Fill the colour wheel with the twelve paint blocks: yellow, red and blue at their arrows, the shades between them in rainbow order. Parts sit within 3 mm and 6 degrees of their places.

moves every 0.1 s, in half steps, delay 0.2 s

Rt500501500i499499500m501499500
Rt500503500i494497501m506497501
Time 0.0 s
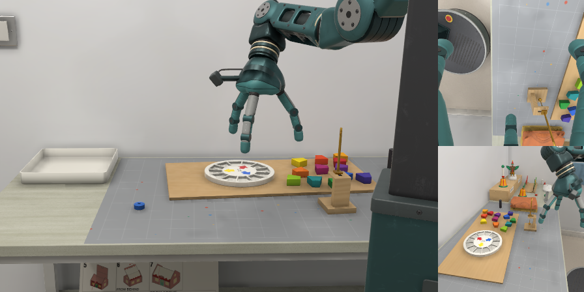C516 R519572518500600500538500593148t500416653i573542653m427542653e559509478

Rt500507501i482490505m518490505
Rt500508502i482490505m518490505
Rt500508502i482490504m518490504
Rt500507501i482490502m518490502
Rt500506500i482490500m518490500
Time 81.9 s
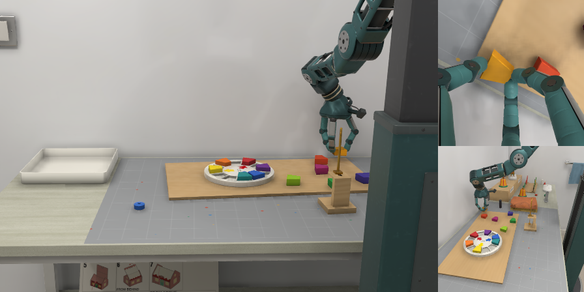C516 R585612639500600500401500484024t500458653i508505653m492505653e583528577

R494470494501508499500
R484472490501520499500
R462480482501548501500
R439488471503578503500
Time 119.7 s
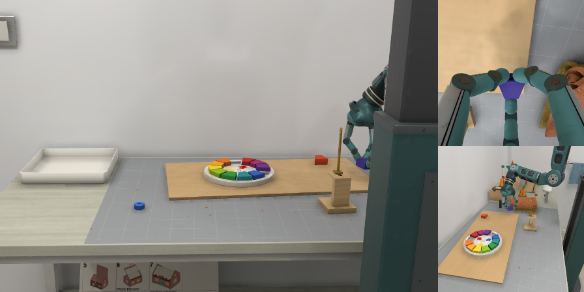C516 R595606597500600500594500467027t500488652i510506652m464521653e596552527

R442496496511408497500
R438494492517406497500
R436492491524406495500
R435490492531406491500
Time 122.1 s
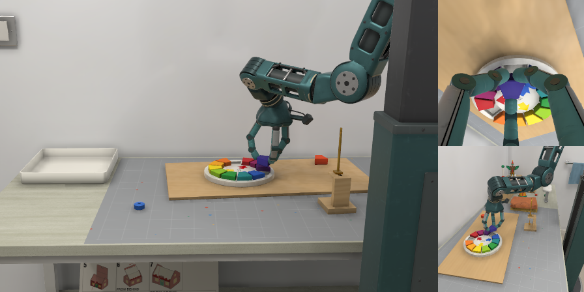C516 R533607595498600502418499442027t500488652i510506652m464521653e572546544

hold
R501500499
R501502499
R500510500
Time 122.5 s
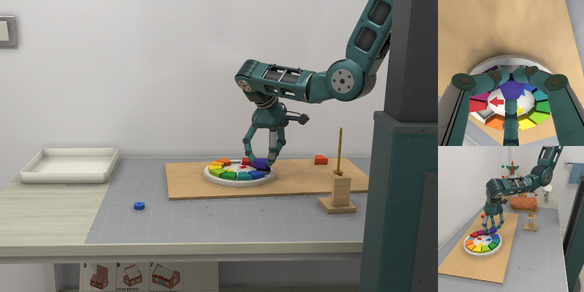C516 R532608595500600500421500438027t500488652i510506652m464521653e571546545

R500520500500502500500
R500522500
R500518500
R500514500
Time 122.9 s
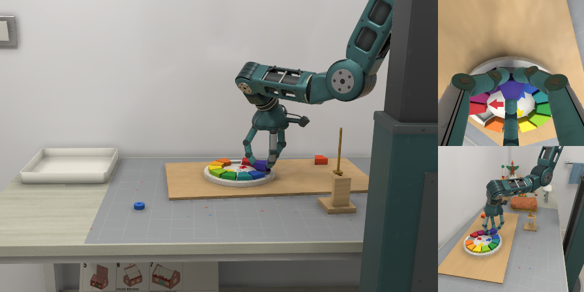C516 R532610595500600500421500439027t500488652i510506652m464521653e571546545

R500512500
R501512499
R500510500
hold
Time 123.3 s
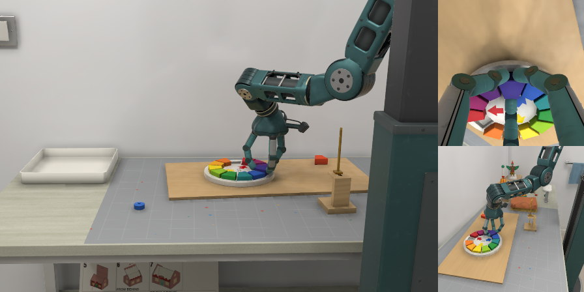C516 R532614595500600500421500439027t500488652i510506652m464521653e570545545

R500502500
hold
hold
Rt500495500i504502500m492505501
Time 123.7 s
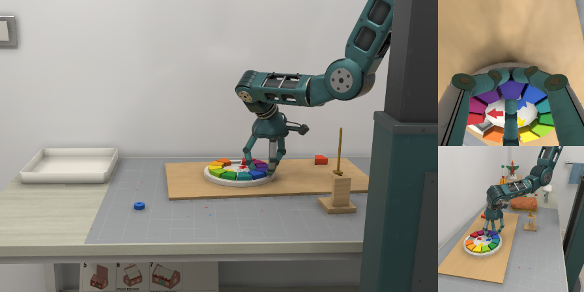C516 R532615595500600500421500439027t500488652i510506652m464521653e570545545

Rt500496499
Rt500496499m491505501
Rt500497500i504502500m492505500
Rt500499501m492504500
Rt500501501i501501500m494504499
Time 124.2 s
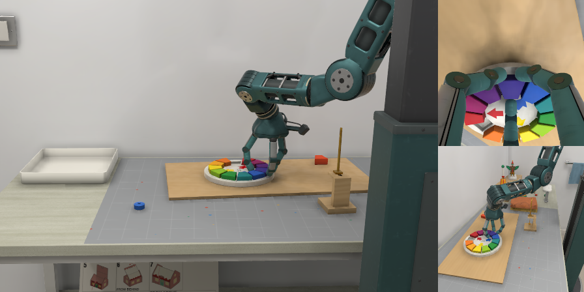C516 R532615595499600500421500439037t500484651i514508652m458525654e570545545

hold
Rm499500499
Rm503498499
Rm507496500
Rm505497500
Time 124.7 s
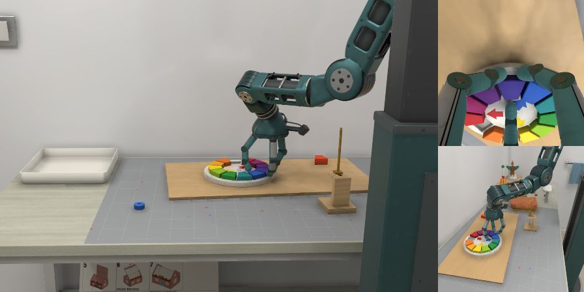C516 R532615595500600500421500439043t500485652i515509652m452528653e570545545

Rt500499500m502499500
R500498500m500500501
R503486500
R503472500m499501500
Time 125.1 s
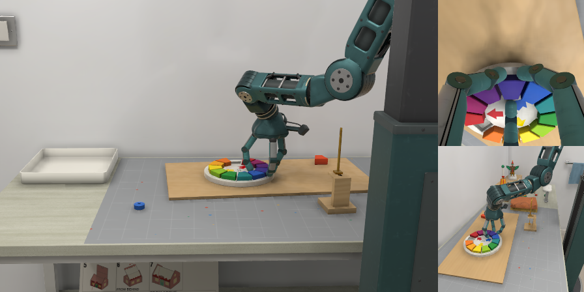C516 R532615595500600500421500439039t500484652i515509652m457525652e570545545

R506464503500502500500t500499501
R511466508500508500500
R534476528499526499500
R560486547499546499500
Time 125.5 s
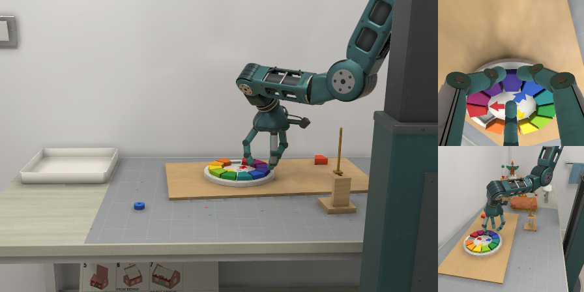C516 R533610595499600500420500440041t500483652i515509652m456526653e571546544

R586494570500564500500
R603498581501576499500
R609500586500582500500
R607502585500582500500
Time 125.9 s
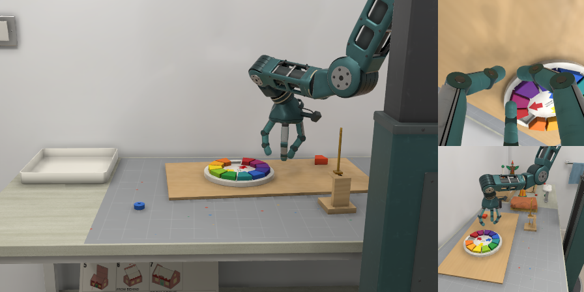C516 R546607606500600500404500472041t500483653i515509652m455526653e573545550

R600508581501576499500
R587514571500566497500
R561516549499546499500
R534512528500526500500
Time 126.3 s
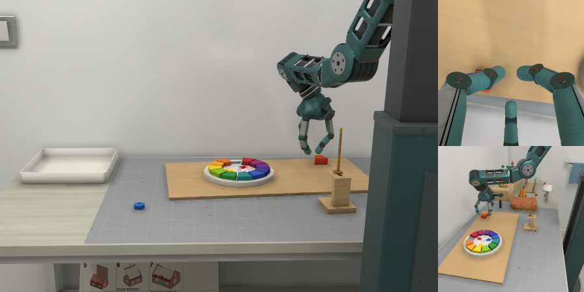C516 R568608623500600500404500527041t500483653i515509652m455526653e577539566

R513508510501510499500
hold
hold
R499500499500500500500
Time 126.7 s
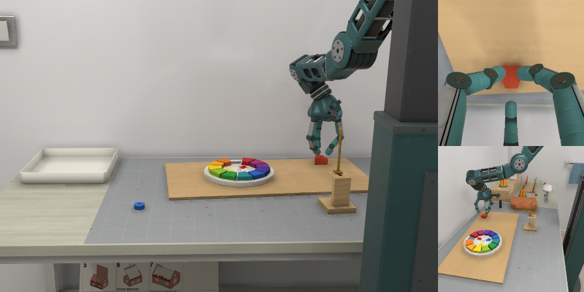C516 R574611628500600500410500544041t500483653i515509652m455526653e579533576

R500502500
R501516499
R501530499
R501530499
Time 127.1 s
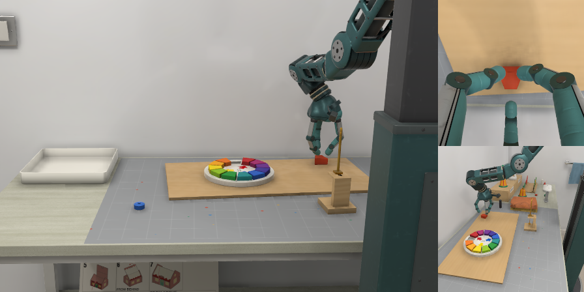C516 R574611628500600500410500544041t500483653i515509652m455526653e579533576

R501522501
hold
R500504500
hold
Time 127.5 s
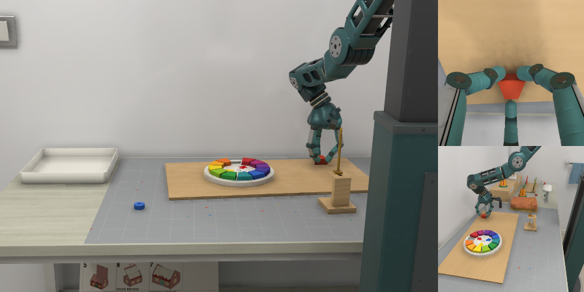C516 R574617628500600500410500543041t500483653i515509652m455526653e578531579

hold
Rt500505500i496498501m507496500
hold
Rm507496500
Ri497498500m507496500
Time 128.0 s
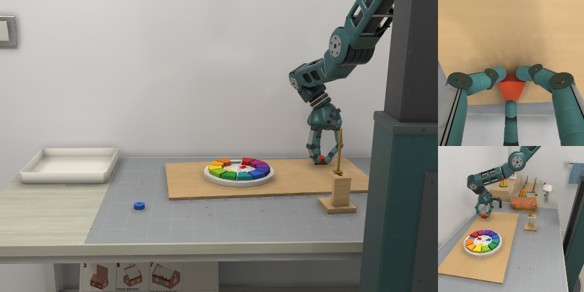C516 R574617628500600500410500543036t500485653i514508653m458524653e578531579

Rm506496500
Rt500501499m507496499
Rt500502499i498499499m508496499
Ri497499498m508495499
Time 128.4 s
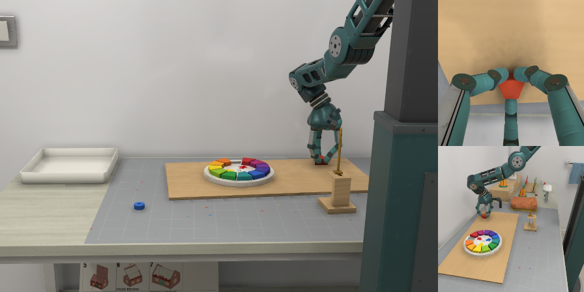C516 R574617628500600500410500543029t500487653i511507653m463521653e578531579

Rt500503499m508495498
hold
Rt500504498
hold
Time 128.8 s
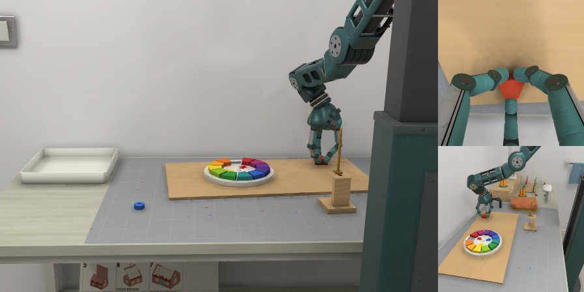C516 R574617628500600500410500543028t500488653i511506653m464521653e578531579

R500496500
R500480500
R499462501
R492450503501498499500
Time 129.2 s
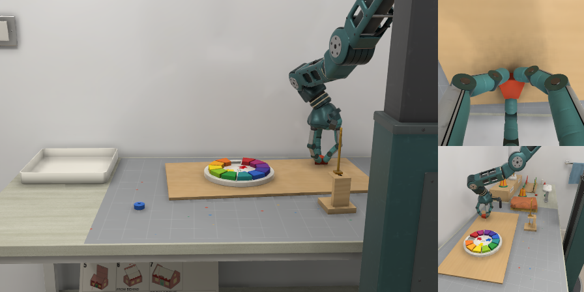C516 R574616628500600500410500543028t500488652i511506653m464521653e578531579

R482450507503498494500
R466462509504506493500
R451478508506522491500
R429490501510550493500
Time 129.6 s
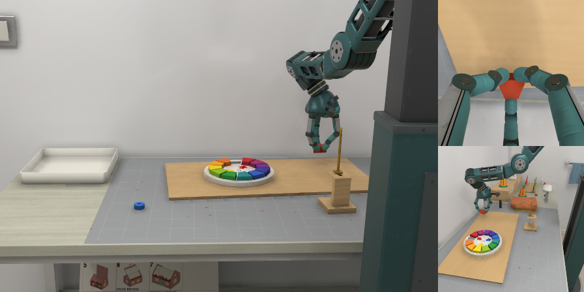C516 R572606629503600501410502543028t500488652i511506653m464521653e578533575

R415494495514576494500
R414494488516594501500
R423496484516604507500
R436500482510610513500
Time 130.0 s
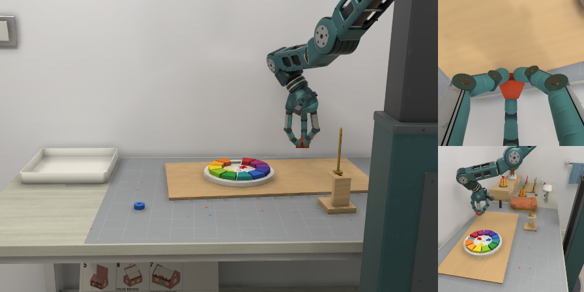C516 R557604629509599507433501575028t500488652i511506653m464521653e569525582

R445502482506610517500
R449502489503612520500
R449504492500612517500
R445504496499612516500
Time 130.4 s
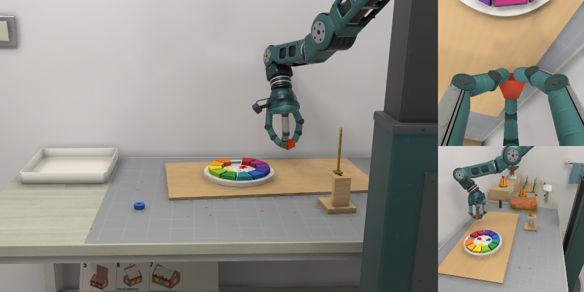C516 R544604625507599508504492600028t500488652i511506653m464521653e567523583

R442504496497610514500
R438504498497610511500
R435502498497610509500
R432504498499608507500
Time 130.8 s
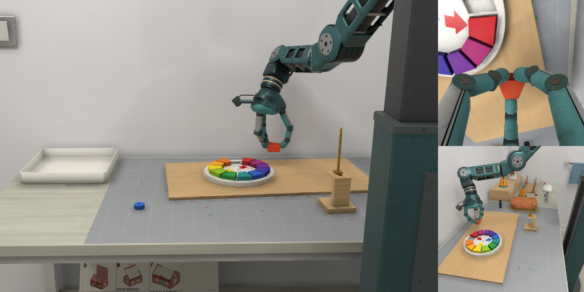C516 R532605624503600503573496568028t500488652i511506653m464521653e571529578

R429506498499606504500
R431510499500600503500
R438512501503588503500
R456514499504562501500
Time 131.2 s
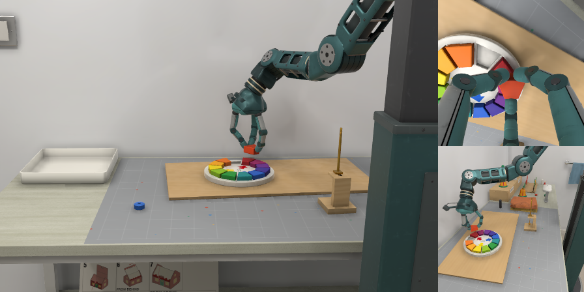C516 R518606624501600499600499499028t500488652i511506653m464521653e570535570

R475510500503534500500
R490506502501514501500
hold
hold
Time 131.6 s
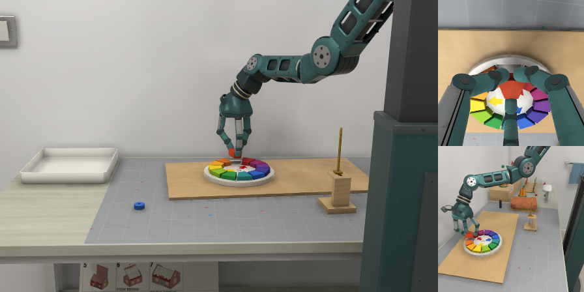C516 R510608623500600500593500462028t500488652i511506653m464521653e565535566

hold
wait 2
R499510499
R500522497501500499500
R500524497
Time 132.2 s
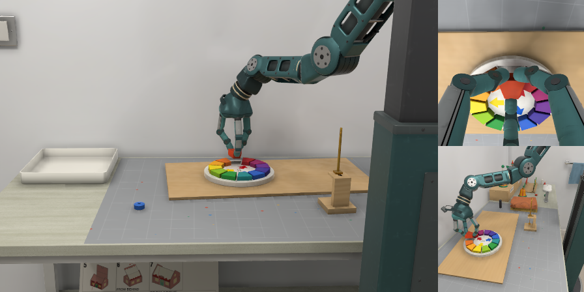C516 R510608623500600500592500461028t500488652i511506653m464521653e565535566

R500518500
R500512500
R500512500
R500512500
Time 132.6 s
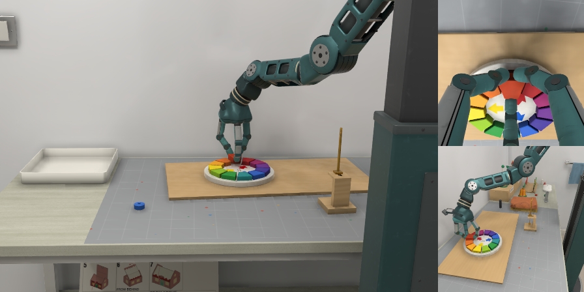C516 R510613623500600500592500461028t500488652i511506653m464521653e564535566

R500510500
hold
hold
hold
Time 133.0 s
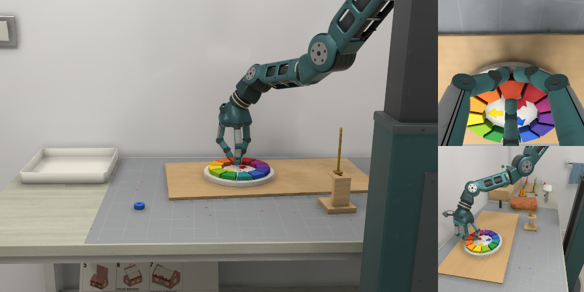C516 R510615623500600501592500461027t500488652i511506653m464521653e564534567

Rt500496499i504502500m492505501
hold
Rt500496499m491505501
R501502499t500495500i503502500m492505500
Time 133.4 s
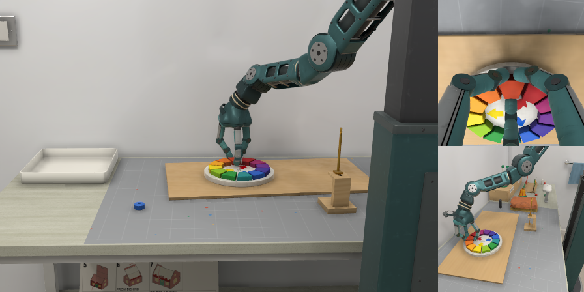C516 R510615623500600501592500461029t500488652i511507652m463521653e564534567

Rt500497501i501500500m493504499
Rt500499501
Rm498501498
Rm502499499
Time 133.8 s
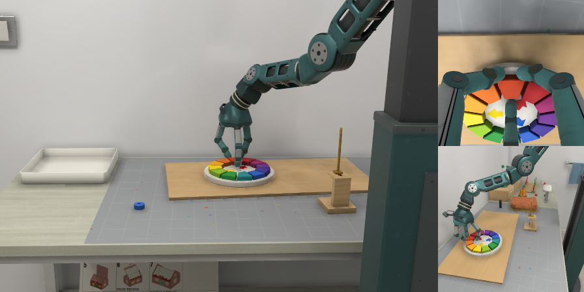C516 R510615623500600500592500461043t500482651i515509652m454527653e564534567

Rm504498500
Ri499499500
hold
hold
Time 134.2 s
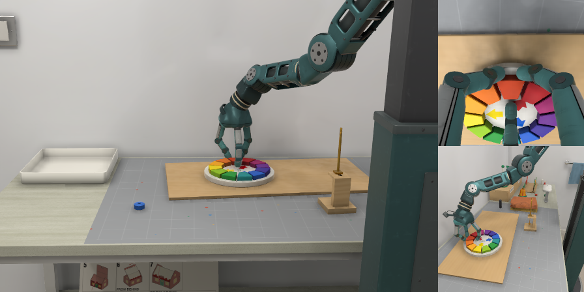C516 R510615623500600500592500461042t500482652i515509652m454526652e564534567

R499486501t500485501i514508500m521488500
R500472503t500480501i519511500m518489500
R503462503t500477500i521512500m506497500
R511460500t500481500i519511500m490506500
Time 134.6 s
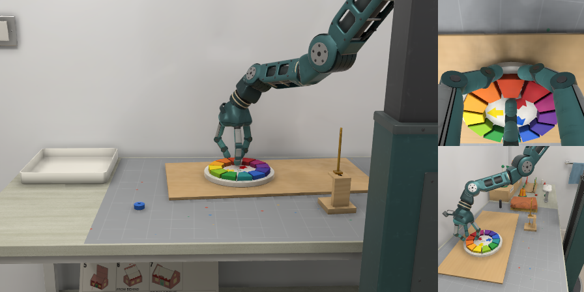C516 R510613623500600500592500461044t500474653i520512653m464521653e564534567

R532458495t500482500i517510500m483510500
R558454492t500485500i515509500m483510500
R582450488
R596448485
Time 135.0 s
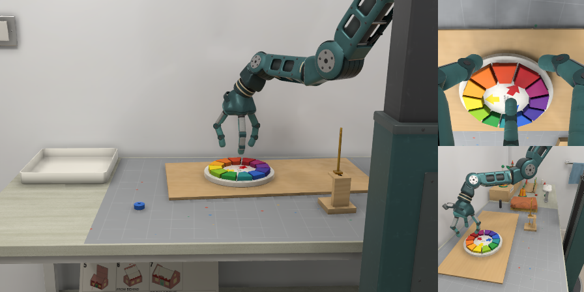C516 R514605623500600501592500461083t500449653i543525653m458524653e568537564

R602446485
R602446485
R595448486
R585456488
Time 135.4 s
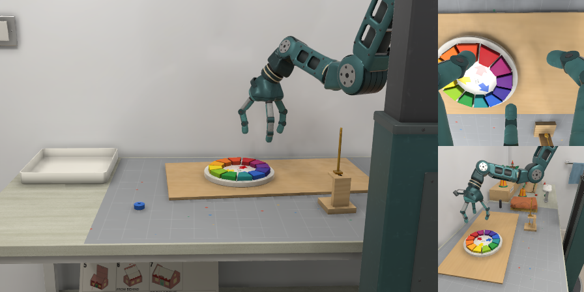C516 R533594620499600501592501461099t500442653i550529653m449529653e579545556

R559470491
R534482497
R513494498
hold
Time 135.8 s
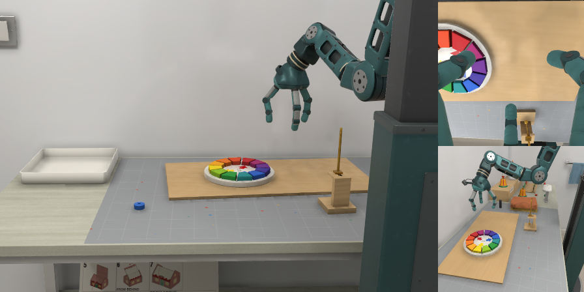C516 R548586617500600501592501461100t500442653i550529653m449529653e586547551

hold
hold
hold
hold
